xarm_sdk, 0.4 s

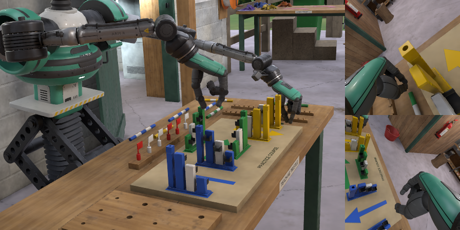R 641 -161 1030, 0 0 -100, 77 64 0, 12, tips 15 28 124, 15 66 125, 6 43 74, -10 40 66, -21 39 60. L 691 364 828, 0 0 -100, -100 3 0, 0, tips 14 -41 123, 17 -52 126, 6 -44 68, -10 -41 61, -22 -40 55. Base. Camera 1110 -1154 1345, -48 82 -30, 87 49 -6
right.set_servo_cartesian([641.0, -160.6, 1030.3, 179.9, 0.1, 130.0])
right.set_gripper_position(107)
right.move_thumb(14.7, 27.7, 124.4)
right.move_index(15.2, 66.2, 125.1)
right.move_middle(6.4, 43.4, 74.1)
right.move_ring(-9.9, 40.0, 65.6)
right.move_little(-21.5, 39.2, 59.8)
left.set_servo_cartesian([690.9, 364.0, 828.1, 179.9, -0.2, -91.9])
left.set_gripper_position(0)
left.move_thumb(14.1, -41.1, 123.3)
left.move_index(17.5, -52.3, 125.8)
left.move_middle(6.2, -43.8, 68.5)
left.move_ring(-9.6, -41.1, 60.7)
left.move_little(-21.8, -40.4, 55.3)
base.move(0.0, 0.0, 0.0)

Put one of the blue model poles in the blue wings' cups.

right.set_servo_cartesian([641.1, -160.8, 1030.3, 179.9, 0.2, 130.1])
right.set_gripper_position(102)
right.move_thumb(14.8, 27.8, 124.4)
right.move_index(15.1, 65.9, 125.0)
right.move_middle(6.4, 43.5, 74.3)
right.move_ring(-9.9, 40.0, 65.1)
right.move_little(-21.3, 39.2, 59.8)
left.set_servo_cartesian([683.5, 363.5, 816.4, 179.9, -0.2, -91.9])
left.move_thumb(14.7, -44.9, 122.3)
left.move_index(18.2, -48.4, 124.1)
left.move_middle(6.2, -43.8, 69.0)
left.move_ring(-9.7, -41.2, 61.4)
left.move_little(-21.6, -40.5, 55.4)
base.move(-0.1, 0.1, 0.0)
